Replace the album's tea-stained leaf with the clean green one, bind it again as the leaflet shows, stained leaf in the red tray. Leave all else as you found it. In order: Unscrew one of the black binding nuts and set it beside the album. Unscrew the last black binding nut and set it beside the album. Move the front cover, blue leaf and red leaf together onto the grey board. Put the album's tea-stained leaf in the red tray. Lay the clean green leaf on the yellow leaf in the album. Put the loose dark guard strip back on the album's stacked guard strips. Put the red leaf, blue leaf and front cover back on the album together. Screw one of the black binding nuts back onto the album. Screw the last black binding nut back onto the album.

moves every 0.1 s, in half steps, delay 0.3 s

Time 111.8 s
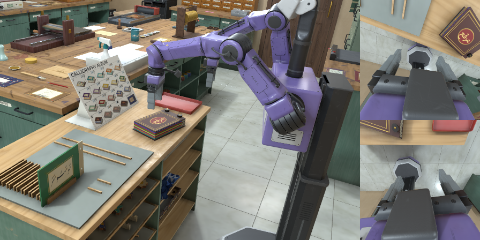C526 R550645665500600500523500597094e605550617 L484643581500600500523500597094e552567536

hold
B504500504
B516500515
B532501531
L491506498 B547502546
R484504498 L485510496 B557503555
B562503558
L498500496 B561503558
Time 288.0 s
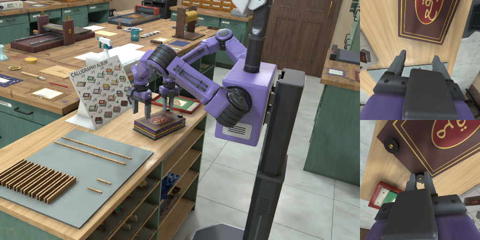C526 R498689670500600500404500471023e566595700 L468675617504600504577500436071e491584543

R500504497498648499500
R500504497498646499500e479462466
R500504497498646499500
R500504497498646499500e473460459
R500504497498648499500
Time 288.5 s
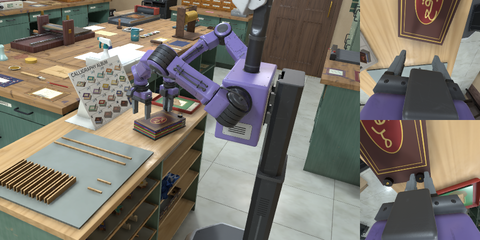C526 R498689670500600500431500573023e562586694 L468675617504600504577500436071e491584543

R500504497498648499500
R500504497498646499500e470464444
R500504497498646499500
R500504497498646499500
R500504497498646499500e469474436
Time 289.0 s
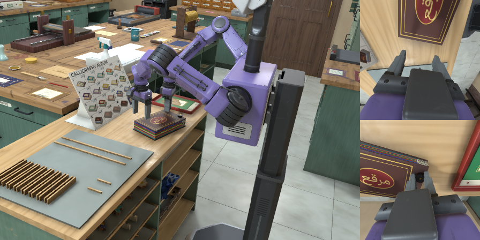C526 R498689670500600500545500589023e556574682 L468675617504600503577499436071e491584543

R500504497498646499500
R500506497498648499500
R500506497500648497500e469486436
R500506497500646497500
R500506497500638497500
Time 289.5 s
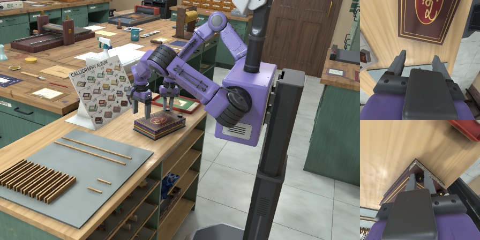C526 R498689670500600500599500512023e551569671 L468675617504600504577500436071e491584543

R500506497500598497500
hold
hold
R500504497500502500500
hold
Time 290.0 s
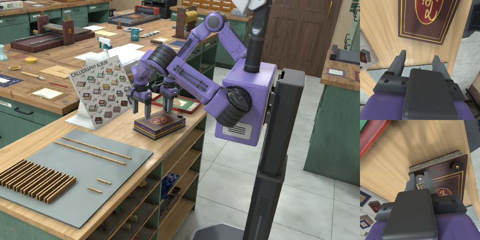C526 R498689670500600500558500418023e546567657 L468675617504600504577500436071e491584543

hold
R500500500
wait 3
R500502497500452500512
R500504497500402500500
R501504498500364500500e519510560
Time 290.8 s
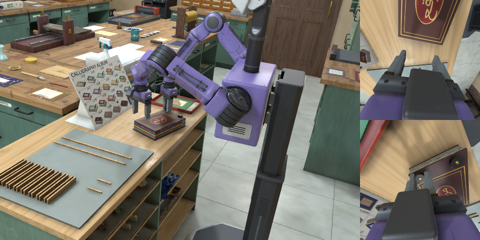C526 R498689670500600500556500417023e546566657 L468675617504600504577499436071e491584543

R502502501499356502500
R502502501499356502500
R501500498499356502500e528522565
R500500497502356501500
R498498499502356501500e530530566
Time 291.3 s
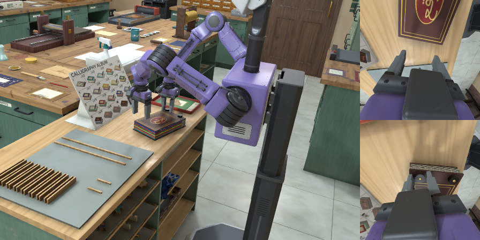C526 R498690670500600500598500481035e549568668 L468675617504600504577500436071e491584543

R500500500500356500500
R500500500500356500500
R500500500500356500500e528542559
R500500500500356500500
R500500500500356500500
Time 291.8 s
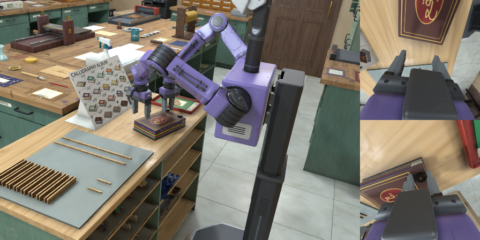C526 R498690669500600500561500579035e556575682 L468675617504600504577500436071e491584543

R500500500499356502500e526546545
R500500500499356502500
R500500500499356502500e523546538
R500500500502356501500
R500500500502356501500e518542529
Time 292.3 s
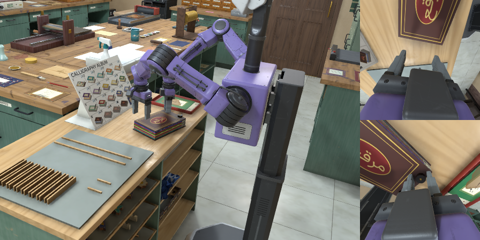C526 R498690669500600500456500590035e561585693 L468675617504600504577500436071e491584543

R500500500502356501500
R500500500500356500500
R502500501500356500500e514534518
R500500500499354502500
R501500498499354502500
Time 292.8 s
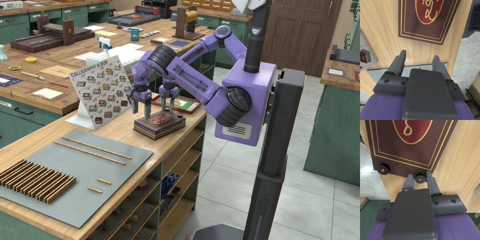C526 R498690669500600500401500512035e564592698 L468675617504600504577500436071e491584543

R501500498499354502500e512532514
R501500498502356501500
R500500500502356501500
R500500500500356500500e508528509
R500500500500372500500
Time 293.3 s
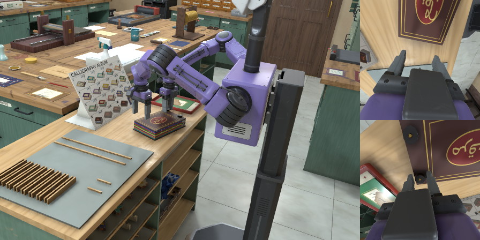C526 R498690669500600500445500416035e567599702 L468675617504600504577499436071e491584543

R500500500500454500500
R500500500500548500465
R500500500500618500500e498480496
R501500498500642500500
R501500498500646500500
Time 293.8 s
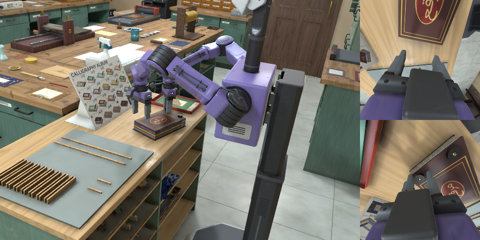C526 R498690669500600500536500407035e568604703 L468675617504600504577499436071e491584543

R501500498500646500500e490476490
R500500497500646500500
R500500497498644499500
R500500497498644499500
R500500497498644499500e488466483
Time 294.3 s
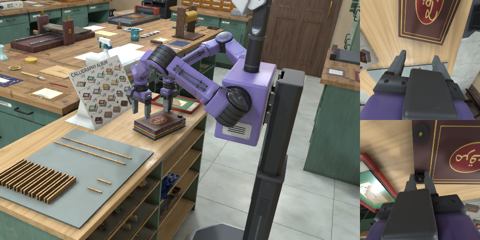C526 R498690670500600500442500419025e567599702 L468675617504600504577499436071e491584543

R500500497500646500500
R500500497500646500500e486466479
R500500497498646499500
R500502497498644499500
R500502497498644499500e479458466
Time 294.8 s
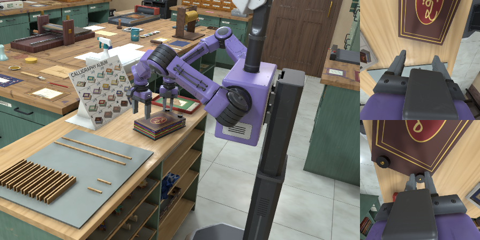C526 R498690670500600500404500526025e564590697 L468675617504600503577499436071e491584543

R500502497498644499500
R500502497498646499500e476460459
R500502497498646499500
R500502497498646499500e474462449
R500502497498644499500
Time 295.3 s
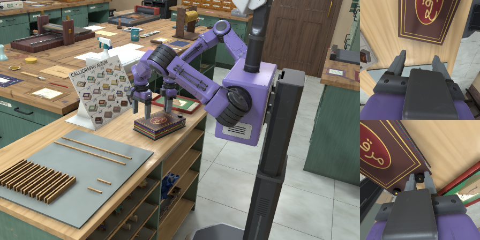C526 R498690670499600500470500595025e560582691 L468675617504600504577500436071e491584543

R500502497498644499500
R500502497498644499500e469468438
R500502497498646499500
R500502497498644499500
R500502497500644497500e471482437
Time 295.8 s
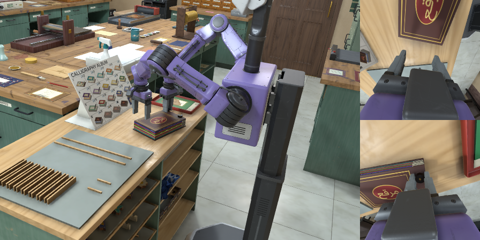C526 R498690670500600500572500570025e554573679 L468675617504600504577499436071e491584543

R500502497500644497500
R500502497500646497500
R500502497501636498500e475492440
R500502497501596498500
hold
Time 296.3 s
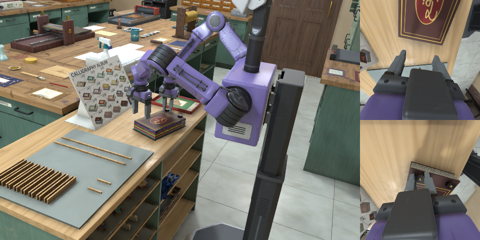C526 R498690670500600500594500467025e549568665 L468675617504600503577499436071e491584543

hold
hold
R501502498498450499510
R501502498498400499500
R501502498500362500500
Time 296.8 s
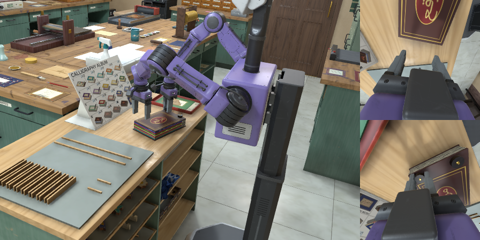C526 R498690670500600500555500416025e545567658 L468675617504600504577499436071e491584543

R500500500500354500500e525514562
R500498500500354500500
R500498500499354502500
R500498500499356502500e529526568
R500500500499356502500
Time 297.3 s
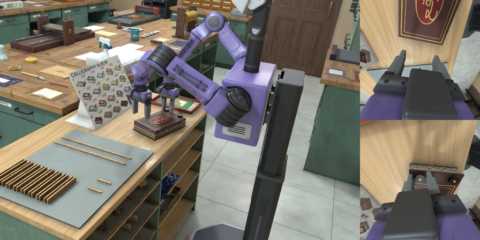C526 R498690669500600500595500470035e548568665 L468675617504600504577499436071e491584543

R500500500500356500500
R500500500500356500500e529540560
R500500500500356500500
R500500500499356502500
R500500500499356502500e528544549
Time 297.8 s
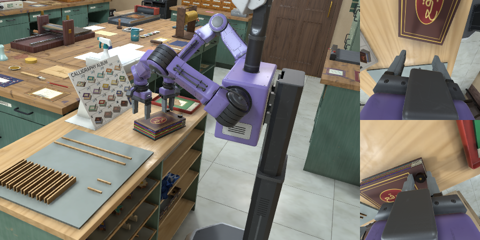C526 R498690669500600500569500572035e554574680 L468675617504600504577500436071e491584543

R500500500499356502500
R500500500502356501500e524546541
R500500500502356501500
R500500500500356500500
R500500500499356502500e518540526
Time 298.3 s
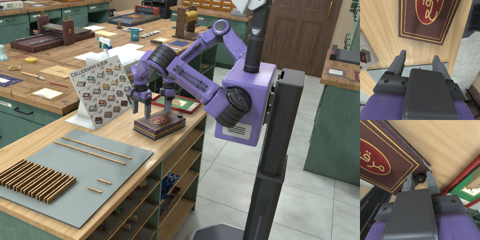C526 R498690669500600499466501594035e560584692 L468675617504600504577500436071e491584543

R500500500499356502500
R503500500499356502500e517540523
R502498501500356500500
R500498500500356500500
R500500500500356503500e512532514
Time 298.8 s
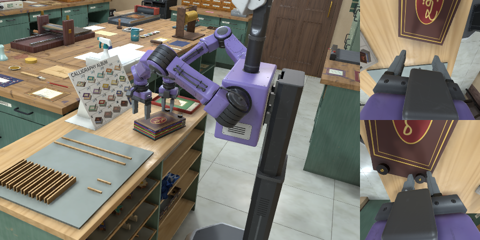C526 R498690669500600499401500512035e564593698 L468675617504600504577499436071e491584543

R500500500499354502500
R500500500499354502500
R500498500499356502500e510528510
R500500500499356502500
R501500498500372500500
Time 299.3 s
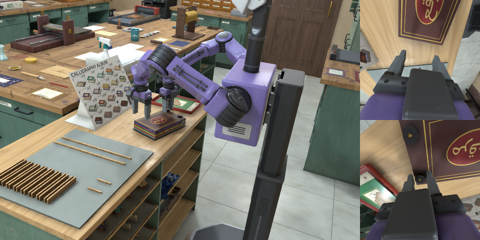C526 R498690669501600500445500417035e567600702 L468675617504600504577499436071e491584543

R500500500502452501500e505510504
R500500500500548500465
R500500500500620500500
R498500499500642500500e493474492
R500500500501646498500
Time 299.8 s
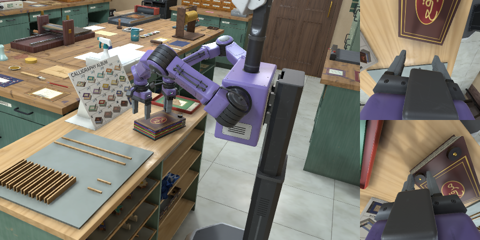C526 R498690670500600500533500405034e568604703 L468675617504600504577499436071e491584543

R501500498501644498500e490476490
R501500498501646498500
R501500498501644498500
R500500497500646497500e485466483
R500500497500644497500
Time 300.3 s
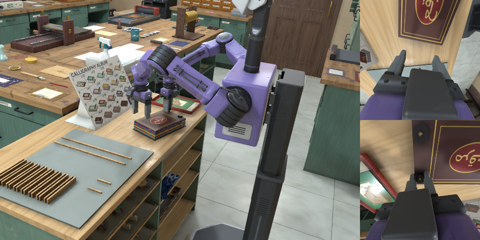C526 R498690670500600500433500425023e567599701 L468675617504600504577500436071e491584543

R500500497500646497500e486466482
R500500497500644497500
R500500497500646497500e483464477
R500500497500644497500
R500500497500646497500
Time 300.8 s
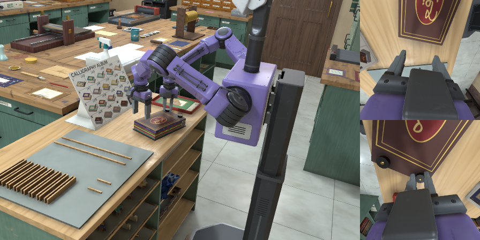C526 R498690670500600500404500526023e564591697 L468675617504600503577499436071e491584543

R500500497498644499500e478458463
R500500497498646499500
R500500497498644499500e477462457
R500502497498646499500
R500502497498644499500e472462448
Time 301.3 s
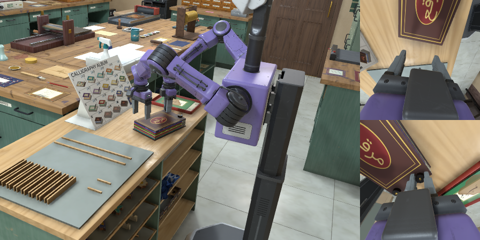C526 R498690670500600500470500595023e560583691 L468675617504600503577499436071e491584543

R500502497498644499500
R500502497498644499500e471468442
R500502497500646497500
R500502497500646497500
R500502497500644497500e472480435
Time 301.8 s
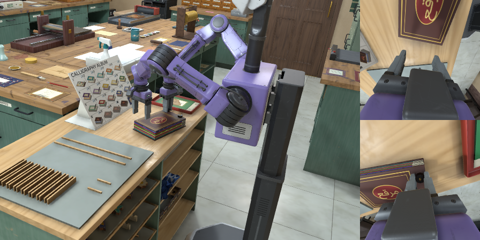C526 R498690670500600500572500570023e555574680 L468675617504600504577499436071e491584543

R500502497501644498500
R500502497501644498500
R500502497501636498500e475492440
R500502497500594497500
R500502497500548497500
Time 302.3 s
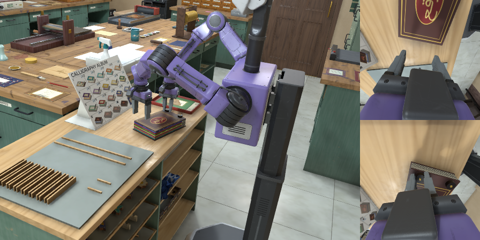C526 R498690670500600500590500456023e548567663 L468675617504600503577499436071e491584543

hold
hold
hold
R500502497500448500512
R500502497500400500500
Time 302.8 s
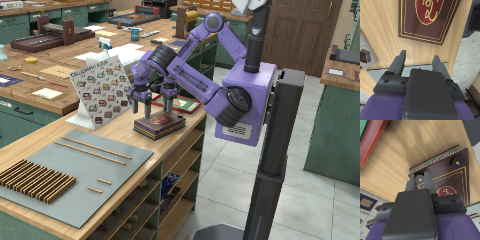C526 R498690670500600500555500416023e546567658 L468675617504600504577500436071e491584543

R501500498498360499500
R502500501498354499500e526516568
R502500501500354500500
R500500500499356502500e529524570
R500498500500356500500
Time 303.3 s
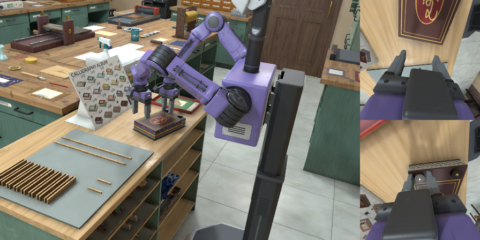C526 R498690669500600500586500450035e547568663 L467675617504600504577500436071e491584543

R500498500500356500500e530534569
R500500500500356500500
R500500500499356502500
R500500500499356502500e529542558
R500500500499356502500
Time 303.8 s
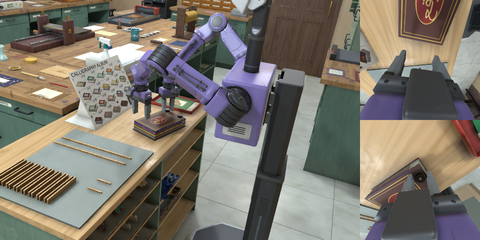C526 R498690669501600500583499556035e553573678 L468675617504600504577500436071e491584543

R500500500500356500500e525548550
R500500500500356500500
R500500500500356500500
R500500500499356502500e518544532
R500500500499356502500
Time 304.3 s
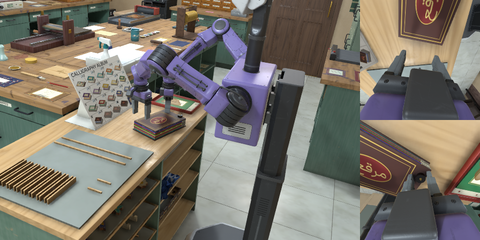C526 R498690669501600500477500597035e560584692 L468675617504600504577500436071e491584543

R500498500499356502500e521542529
R500498500499356502500
R501500498500356500500
R500500500500356500500e512536517
R500500500499356502500
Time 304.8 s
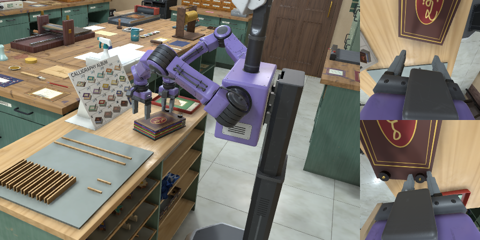C526 R498690669501600500403501523035e565593699 L468675617504600504577500436071e491584543

R500500500499356502500
R500500500499356502500
R500500500499354502500e511526511
R500500500499354502500
R500500500499354502500e511530511
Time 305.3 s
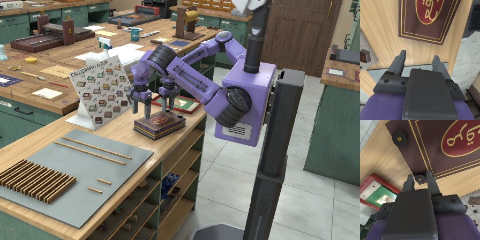C526 R498690670501600500428500431035e567599701 L468675617504600504577500436071e491584543

R500500500500372500500
R500500500500454500500
R500500500500548500465e497494498
R501498498500618500500
R500498500502642501500
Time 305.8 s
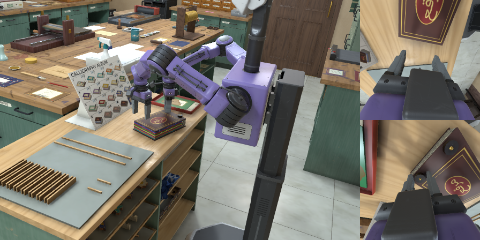C526 R498690670501600500528500404035e568605703 L468675617504600504577499436071e491584543

R500498500503646500500e492474491
R501498498501646498500
R501498498501646498500
R501498498501646498500e488470486
R501498498501644498500
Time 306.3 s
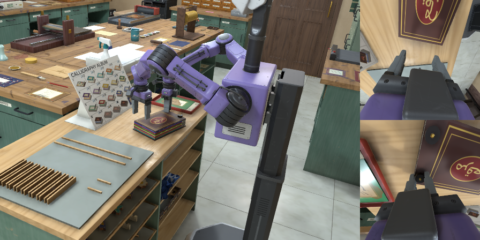C526 R498690670500600500461500408025e567601702 L468675617504600504577499436071e491584543

R501500498501644498500
R500500497500644497500e483464479
R500500497500646497500
R500500497500646497500e483464477
R500500497500646497500
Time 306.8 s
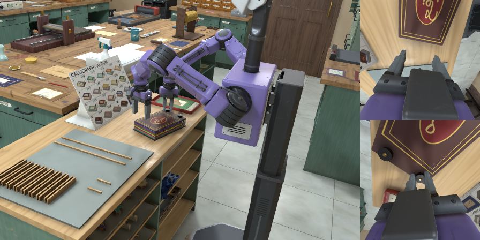C526 R498690670500600500400500504025e565593699 L468675617504600504577499436071e491584543

R500500497500644497500e480462470
R500500497498644499500
R500500497498644499500e478460463
R500500497498646499500
R500500497498646499500e475460453
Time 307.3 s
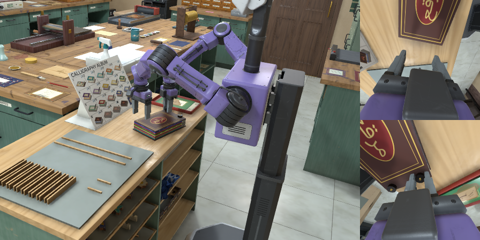C526 R498690670500600500459500591025e561584692 L468675617504600503577499436071e491584543

R500500497498646499500
R500500497501644498500e473464446
R500500497501644498500
R500500497501644498500
R500500497501644498500
